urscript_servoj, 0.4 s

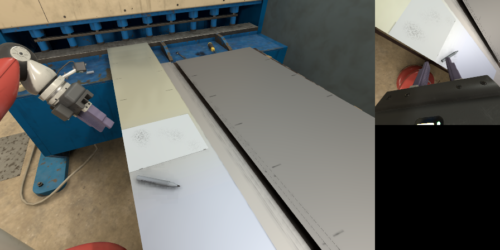R joints -11 -11 49 82 -28 98 5, 273 264 153, 55 -21 -81, 59 -58 56, 40. Torso joints 189. Camera 354 -191 506, 24 70 -67, 94 -35 -2
servoj([-0.1977, -0.1970, 0.8629, 1.4280, -0.4811, 1.7184, 0.0929])
rq_move(162)
set_torso([0.189])

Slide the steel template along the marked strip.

servoj([-0.2384, -0.2458, 0.7838, 1.5522, -0.5756, 1.4932, -0.1259])
